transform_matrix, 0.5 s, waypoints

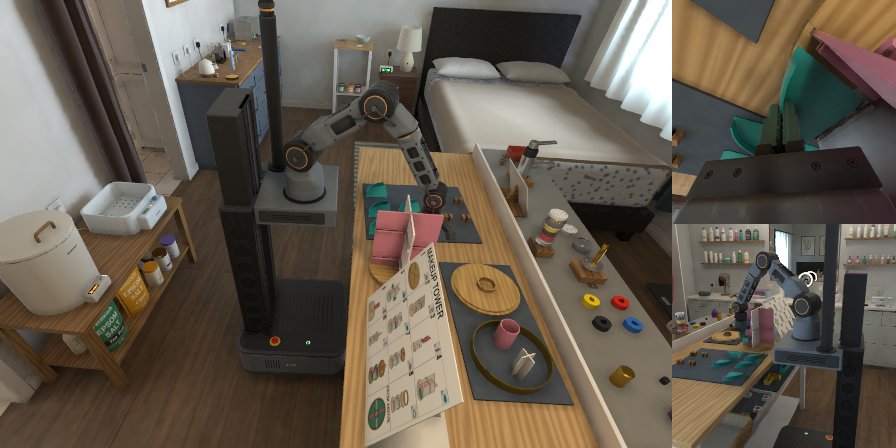R 489 -143 77, 0 0 -100, -74 -67 0, 4. Base. Camera 179 -1075 900, 0 77 -64, 100 3 3
matrix: 0.674 -0.739 -0.004 0.489 -0.739 -0.674 0.003 -0.143 -0.005 0.001 -1.000 0.077; gripper: 0.004
base: 0.000 0.000 0.000

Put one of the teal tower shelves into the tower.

matrix: 0.674 -0.738 -0.005 0.477 -0.738 -0.674 0.003 -0.152 -0.005 0.002 -1.000 0.076; gripper: 0.000
base: 0.000 0.000 0.001
